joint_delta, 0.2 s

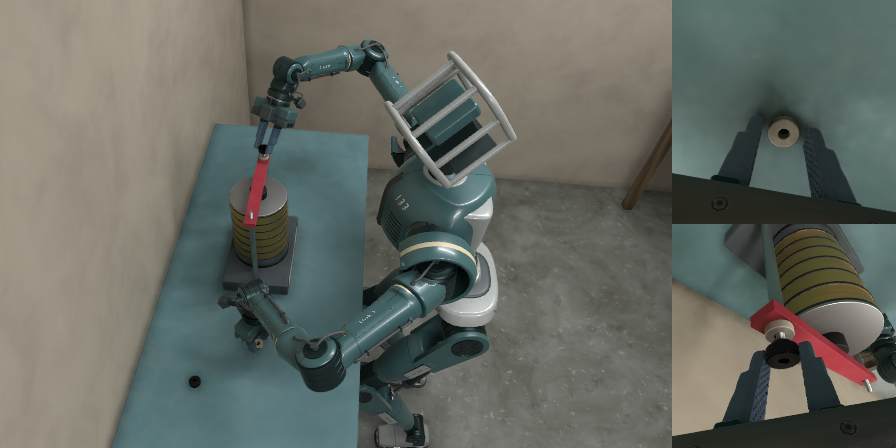R joints 115 60 -96 105 -66 71 -13, 476 -190 325, 26 46 -85, -87 50 0, 27. L joints 84 47 -107 101 81 -70 27, 445 218 17, 0 0 -100, -50 -86 0, 37. Torso joints 325. Base. Camera 265 1007 1353, 0 -67 -74, -100 -6 5

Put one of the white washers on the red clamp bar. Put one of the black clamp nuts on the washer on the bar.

R495502498504495494500473 L498499499498498502500500 B500500500
